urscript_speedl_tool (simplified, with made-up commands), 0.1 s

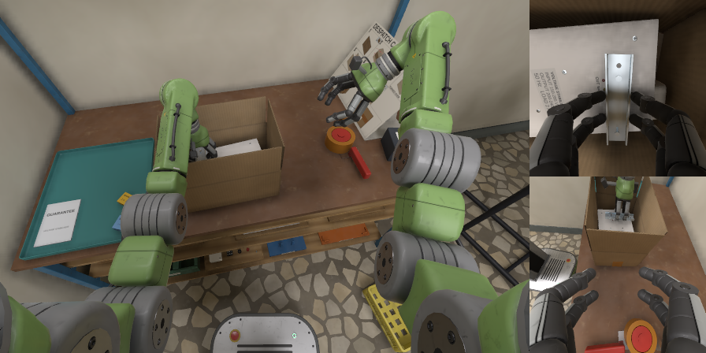R 179 446 532, -66 75 -2, -19 -14 97, 60, tips 19 -38 147, 18 38 146, -18 38 146, -18 -38 146. L -210 630 501, 0 100 0, -98 0 -21, 34, tips 18 25 146, 18 -25 146, -18 -25 146, -18 25 146. Base. Head 0 55. Camera 736, 0 82 57, 100 0 0

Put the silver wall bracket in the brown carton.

right: speedl(in_tool([0.000, 0.000, 0.000, 0.00, 0.00, 0.00]), a=5)
right: rq_move(134)
right: set_thumb([0.000, 0.000, 0.000])
right: set_index([0.000, 0.000, 0.000])
right: set_middle([0.000, 0.000, 0.000])
right: set_ring([0.000, 0.000, 0.000])
left: speedl(in_tool([-0.002, -0.002, -0.116, 0.00, 0.02, 0.02]), a=5)
left: rq_move(188)
left: set_thumb([0.000, 0.011, -0.003])
left: set_index([0.000, -0.013, -0.001])
left: set_middle([0.000, -0.013, 0.000])
left: set_ring([0.000, 0.013, -0.001])
set_base([0.000, 0.000, 0.00])
set_head([0.00, 0.00])
